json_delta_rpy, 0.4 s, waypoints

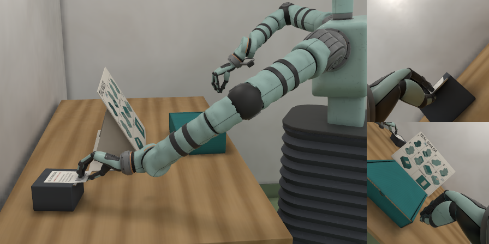R 473 -123 173, 7 5 -100, 86 51 8, 0, tips 12 34 104, 18 42 105, 3 41 105. L 598 617 80, 66 27 -70, -65 -26 -71, 4, tips 13 -32 104, 18 -47 106, 3 -49 105. Base. Camera -114 1566 600, 38 -87 -30, -91 -40 0

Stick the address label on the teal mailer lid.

{"right": {"position": {"x": 0.5, "y": 0.6, "z": 0.1}, "thumb": {"thumb_x": 0.0, "thumb_y": 3.0, "thumb_z": -2.0}, "index": {"index_x": 0.0, "index_y": -2.0, "index_z": -1.0}, "middle": {"middle_x": 0.2, "middle_y": 0.1, "middle_z": -0.1}}, "left": {"position": {"x": -13.3, "y": -3.9, "z": 19.3}, "rotation": {"roll": -0.1, "pitch": 0.3, "yaw": 0.0}, "grip": 0.00, "thumb": {"thumb_x": 1.1, "thumb_y": -7.2, "thumb_z": -2.5}, "index": {"index_x": -1.0, "index_y": 10.4, "index_z": -4.0}, "middle": {"middle_x": 0.3, "middle_y": 4.6, "middle_z": -1.4}}, "base": {"forward": 0.0, "left": 0.2, "turn_left": 0.0}}
